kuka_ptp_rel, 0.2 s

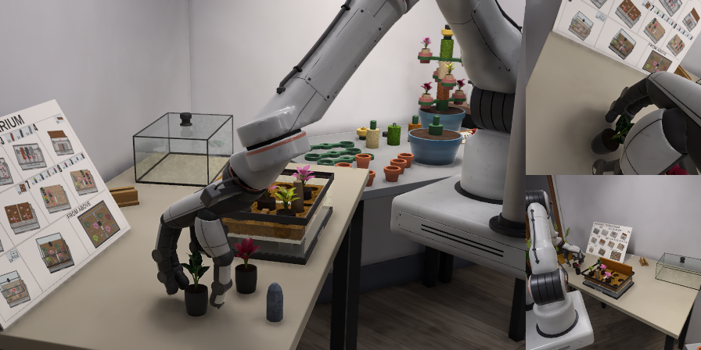R joints -87 37 95 -65 60 94, 216 621 42, 0 0 -100, 98 17 0, 62, tips 21 25 176, 34 108 178, 9 109 178, -14 57 94, -30 56 85. Torso joints 473. Base. Camera -567 1185 526, 71 -64 -30, -67 -74 0

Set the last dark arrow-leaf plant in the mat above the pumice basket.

GRIP(56.6)
SET_thumb({thumb_x 0.0, thumb_y 3.9, thumb_z 0.0})
SET_index({index_x -0.2, index_y -3.7, index_z 0.0})
SET_middle({middle_x 0.0, middle_y -3.2, middle_z 0.0})
